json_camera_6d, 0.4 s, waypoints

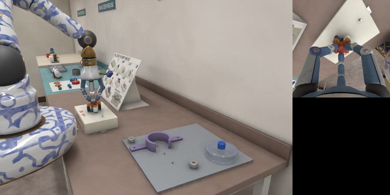R -232 5 962, 2 95 32, -74 23 -63, 22, tips 0 -18 146, 16 9 146, -17 10 146. Base. Camera 411, -2 -95 -31
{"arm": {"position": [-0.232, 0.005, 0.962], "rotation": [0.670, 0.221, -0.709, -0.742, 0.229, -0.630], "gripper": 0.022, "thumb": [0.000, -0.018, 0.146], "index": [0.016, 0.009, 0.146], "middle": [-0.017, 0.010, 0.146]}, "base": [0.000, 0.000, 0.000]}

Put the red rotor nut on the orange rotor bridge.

{"arm": {"position": [-0.232, 0.005, 0.962], "rotation": [0.632, 0.232, -0.739, -0.775, 0.217, -0.594], "gripper": 0.024, "thumb": [0.000, -0.019, 0.146], "index": [0.018, 0.011, 0.146], "middle": [-0.018, 0.011, 0.146]}, "base": [0.000, 0.000, 0.000]}
